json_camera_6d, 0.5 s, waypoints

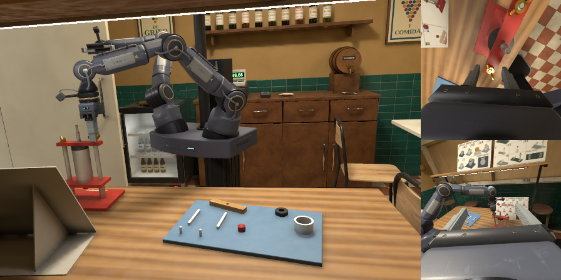R -505 -408 1420, 21 30 -93, -98 13 -17, 110. L -404 -13 1104, 6 97 25, -16 -23 96, 50. Base. Camera 491, -5 -97 -25
{"right": {"position": [-0.505, -0.408, 1.420], "rotation": [-0.068, -0.945, -0.319, -0.976, 0.129, -0.174], "gripper": 0.110}, "left": {"position": [-0.404, -0.013, 1.104], "rotation": [-0.985, 0.094, -0.142, -0.160, -0.234, 0.959], "gripper": 0.050}, "base": [0.000, 0.000, 0.000]}

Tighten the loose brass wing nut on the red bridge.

{"right": {"position": [-0.505, -0.408, 1.420], "rotation": [-0.066, -0.945, -0.319, -0.976, 0.127, -0.174], "gripper": 0.110}, "left": {"position": [-0.404, -0.013, 1.105], "rotation": [-0.987, 0.086, -0.136, -0.153, -0.237, 0.959], "gripper": 0.000}, "base": [0.000, 0.000, 0.000]}
